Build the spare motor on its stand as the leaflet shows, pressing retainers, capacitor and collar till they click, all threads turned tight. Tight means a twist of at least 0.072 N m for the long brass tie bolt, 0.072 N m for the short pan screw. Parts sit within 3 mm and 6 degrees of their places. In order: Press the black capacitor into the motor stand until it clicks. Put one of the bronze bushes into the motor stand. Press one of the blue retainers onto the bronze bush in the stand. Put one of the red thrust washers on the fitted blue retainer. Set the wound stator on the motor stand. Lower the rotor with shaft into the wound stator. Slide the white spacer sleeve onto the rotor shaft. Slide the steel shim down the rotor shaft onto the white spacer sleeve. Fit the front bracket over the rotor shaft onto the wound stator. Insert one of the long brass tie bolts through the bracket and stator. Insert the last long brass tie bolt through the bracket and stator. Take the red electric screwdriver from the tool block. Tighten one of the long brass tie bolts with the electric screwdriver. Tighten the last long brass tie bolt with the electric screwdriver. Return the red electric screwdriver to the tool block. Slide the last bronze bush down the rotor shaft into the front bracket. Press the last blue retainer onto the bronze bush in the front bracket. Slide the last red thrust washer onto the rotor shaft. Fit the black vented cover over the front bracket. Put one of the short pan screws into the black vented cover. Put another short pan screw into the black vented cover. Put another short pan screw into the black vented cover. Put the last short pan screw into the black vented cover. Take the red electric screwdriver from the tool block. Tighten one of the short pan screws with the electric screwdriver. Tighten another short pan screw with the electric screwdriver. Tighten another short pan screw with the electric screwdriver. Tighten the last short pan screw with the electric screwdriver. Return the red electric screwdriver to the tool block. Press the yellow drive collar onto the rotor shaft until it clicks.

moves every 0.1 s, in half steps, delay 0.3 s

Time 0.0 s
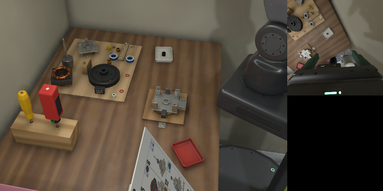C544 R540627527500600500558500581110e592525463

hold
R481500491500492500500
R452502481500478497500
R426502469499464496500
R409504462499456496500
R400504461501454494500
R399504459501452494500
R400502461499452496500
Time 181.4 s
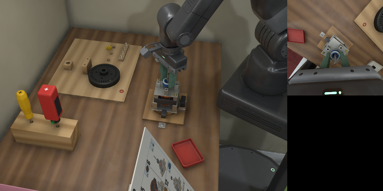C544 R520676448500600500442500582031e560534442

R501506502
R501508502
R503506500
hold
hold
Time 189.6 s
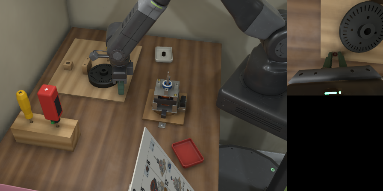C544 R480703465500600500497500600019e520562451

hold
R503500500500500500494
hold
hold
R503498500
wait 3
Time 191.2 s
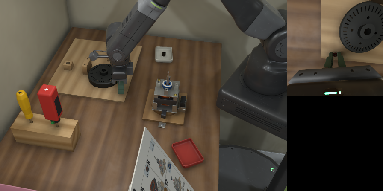C544 R480702465500600500497500600020e520562451

R504464499
R503460500
R501468502
R501482502
hold
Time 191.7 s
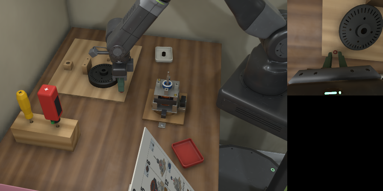C544 R480696465500600500497500600020e524557451

hold
hold
R503514500500510500500
R503530500500518500500
R503534500500512500500
R503532500
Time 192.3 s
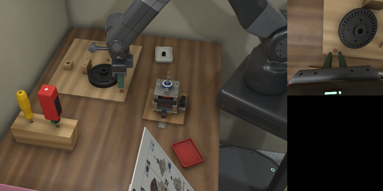C544 R480695465500600500498500600020e525557451

R503522500500502503500
R503510500
R503502500500500500500
hold
hold
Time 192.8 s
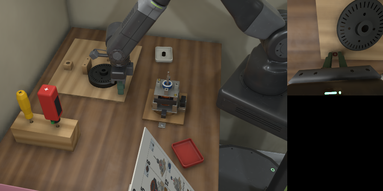C544 R480703465500600500507500600020e520562451

hold
R503500500500500500493
hold
hold
hold
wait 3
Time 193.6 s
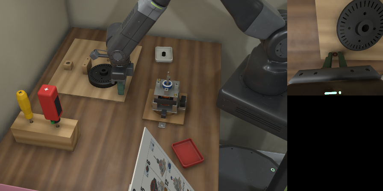C544 R480703465500600499506501600015e520562451

hold
R512472496
R523444491
R542428482500502500500
R557426476500506500500
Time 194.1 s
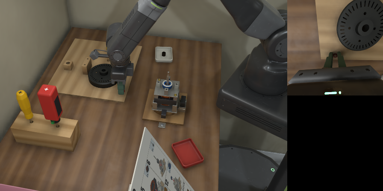C544 R481701465500600500506500600015e522560451

R565424473500506500500
R566426472500504500500
R566428472500504500500
R567428474500506500500
R567428474499506498500
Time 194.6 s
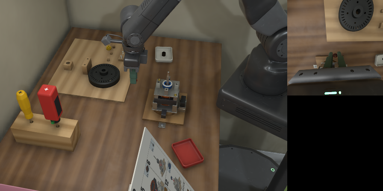C544 R495681458500600500510500599015e542543447

R566428472499506498500
R563430472500506500500
R560440474500504500500
R546470482499502498500
R527498490499502498500
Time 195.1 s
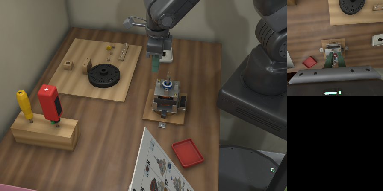C544 R513661451499600500516500599015e570529447

R512506496
hold
hold
hold
hold
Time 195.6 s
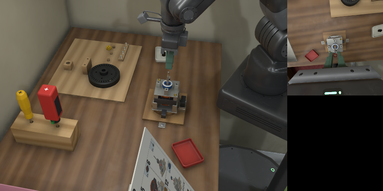C544 R520658448500600500517500598014e579527448

hold
R498500501
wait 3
R498516501
R494534502
R496544501
R498546501
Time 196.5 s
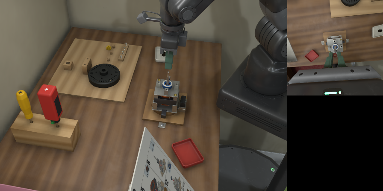C544 R520658448500600500517500598014e577528447

R501538502
R501528502
R503530500
R501538502
R501530502
